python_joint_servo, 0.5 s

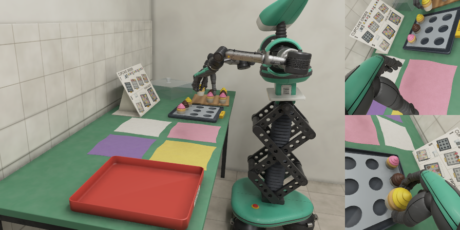R joints 60 46 -60 113 59 -66 16, 485 -69 140, 0 0 -100, 73 69 0, 47, tips 15 14 124, 23 77 125, 6 75 125, -10 41 62, -22 40 56. L joints 83 101 -74 116 114 -62 -35, 396 370 234, -1 1 -100, -70 72 1, 96, tips 15 12 123, 21 -106 124, 4 -106 125, -13 -107 122, -28 -104 102. Torso joints 278. Base. Camera 241 1885 585, 20 -93 -30, -98 -22 2
right.servo_j([1.046, 0.797, -1.054, 1.966, 1.025, -1.146, 0.282])
right.gripper.move(0.047)
right.move_thumb(0.015, 0.014, 0.124)
right.move_index(0.023, 0.077, 0.125)
right.move_middle(0.006, 0.075, 0.125)
right.move_ring(-0.010, 0.041, 0.062)
right.move_little(-0.022, 0.040, 0.056)
left.servo_j([1.445, 1.760, -1.286, 2.023, 1.986, -1.076, -0.611])
left.gripper.move(0.096)
left.move_thumb(0.015, 0.012, 0.123)
left.move_index(0.021, -0.106, 0.124)
left.move_middle(0.004, -0.106, 0.125)
left.move_ring(-0.013, -0.107, 0.122)
left.move_little(-0.028, -0.104, 0.102)
torso.move(0.278)
base.move(0.000, 0.000, 0.000)

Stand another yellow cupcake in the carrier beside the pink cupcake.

right.servo_j([1.122, 0.434, -1.149, 1.769, 0.849, -1.222, 0.428])
right.gripper.move(0.032)
right.move_thumb(0.015, 0.017, 0.124)
right.move_index(0.023, 0.076, 0.125)
right.move_little(-0.021, 0.040, 0.056)
left.servo_j([1.446, 1.761, -1.286, 2.023, 1.988, -1.076, -0.612])
